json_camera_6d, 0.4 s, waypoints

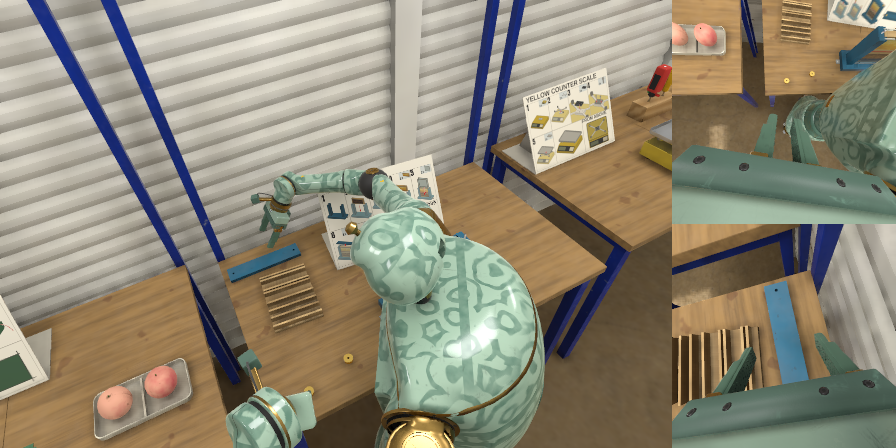R -237 41 1443, -40 79 47, -41 -61 68, 82. L -88 308 699, -1 31 95, 98 -20 7, 20. Base. Camera 1139, -9 -71 -70
{"right": {"position": [-0.237, 0.041, 1.443], "rotation": [-0.823, -0.080, -0.562, -0.406, -0.609, 0.681], "gripper": 0.082}, "left": {"position": [-0.088, 0.308, 0.699], "rotation": [-0.210, -0.931, 0.299, 0.978, -0.198, 0.073], "gripper": 0.020}, "base": [0.000, 0.000, 0.000]}

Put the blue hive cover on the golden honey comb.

{"right": {"position": [-0.262, 0.134, 1.508], "rotation": [-0.822, -0.078, -0.564, -0.407, -0.611, 0.679], "gripper": 0.082}, "left": {"position": [-0.088, 0.308, 0.699], "rotation": [-0.210, -0.931, 0.299, 0.978, -0.198, 0.072], "gripper": 0.020}, "base": [0.000, 0.000, 0.000]}
